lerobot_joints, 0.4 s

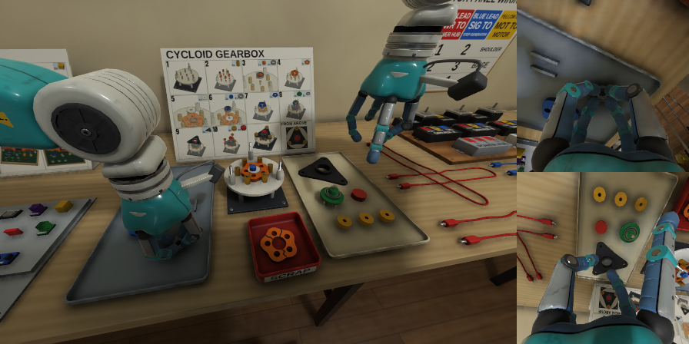R joints 72 67 -78 114 86 -77 6, 418 -274 138, 0 0 -100, 57 82 0, 21, tips 0 -17 123, 89 0 115, 0 17 124, -92 0 113. L joints 65 33 -85 109 -115 79 -20, 341 92 18, 0 0 -100, -36 -93 -1, 15, tips 0 13 122, 14 0 121, 0 -16 123, -14 0 121. Torso joints 462. Base. Head -10 38. Camera 161 -15 288, 78 -14 -62, -18 -98 0
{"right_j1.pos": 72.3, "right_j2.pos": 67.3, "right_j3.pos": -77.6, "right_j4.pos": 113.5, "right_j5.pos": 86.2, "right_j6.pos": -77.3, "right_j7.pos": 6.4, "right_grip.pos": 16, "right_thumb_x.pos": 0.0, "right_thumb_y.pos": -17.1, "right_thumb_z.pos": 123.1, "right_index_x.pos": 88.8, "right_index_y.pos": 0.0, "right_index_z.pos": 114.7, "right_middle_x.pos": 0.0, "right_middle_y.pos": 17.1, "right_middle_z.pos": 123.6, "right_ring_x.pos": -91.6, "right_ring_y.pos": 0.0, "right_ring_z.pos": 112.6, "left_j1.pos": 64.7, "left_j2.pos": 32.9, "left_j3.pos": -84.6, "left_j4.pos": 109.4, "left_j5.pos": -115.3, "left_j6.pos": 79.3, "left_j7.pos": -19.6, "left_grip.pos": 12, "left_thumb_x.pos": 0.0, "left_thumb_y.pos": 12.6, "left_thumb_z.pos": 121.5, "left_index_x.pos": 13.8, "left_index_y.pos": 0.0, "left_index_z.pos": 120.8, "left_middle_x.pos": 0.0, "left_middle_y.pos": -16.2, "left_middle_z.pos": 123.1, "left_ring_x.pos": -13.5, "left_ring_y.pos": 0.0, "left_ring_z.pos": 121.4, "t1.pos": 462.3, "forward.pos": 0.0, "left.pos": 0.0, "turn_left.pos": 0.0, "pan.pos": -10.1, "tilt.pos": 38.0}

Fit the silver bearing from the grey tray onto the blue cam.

{"right_j1.pos": 72.3, "right_j2.pos": 67.3, "right_j3.pos": -77.6, "right_j4.pos": 113.5, "right_j5.pos": 86.2, "right_j6.pos": -77.3, "right_j7.pos": 6.4, "right_grip.pos": 16, "right_thumb_x.pos": 0.0, "right_thumb_y.pos": -17.2, "right_thumb_z.pos": 123.1, "right_index_x.pos": 92.3, "right_index_y.pos": 0.0, "right_index_z.pos": 111.7, "right_middle_x.pos": 0.0, "right_middle_y.pos": 17.0, "right_middle_z.pos": 123.6, "right_ring_x.pos": -95.0, "right_ring_y.pos": 0.0, "right_ring_z.pos": 108.8, "left_j1.pos": 66.0, "left_j2.pos": 33.8, "left_j3.pos": -83.4, "left_j4.pos": 111.2, "left_j5.pos": -113.4, "left_j6.pos": 80.5, "left_j7.pos": -19.1, "left_grip.pos": 0, "left_thumb_x.pos": 0.0, "left_thumb_y.pos": 6.9, "left_thumb_z.pos": 118.1, "left_index_x.pos": 3.9, "left_index_y.pos": 0.0, "left_index_z.pos": 116.2, "left_middle_x.pos": 0.0, "left_middle_y.pos": -0.2, "left_middle_z.pos": 114.7, "left_ring_x.pos": -2.3, "left_ring_y.pos": 0.0, "left_ring_z.pos": 115.8, "t1.pos": 462.2, "forward.pos": 0.0, "left.pos": 0.0, "turn_left.pos": 0.0, "pan.pos": -10.1, "tilt.pos": 38.0}
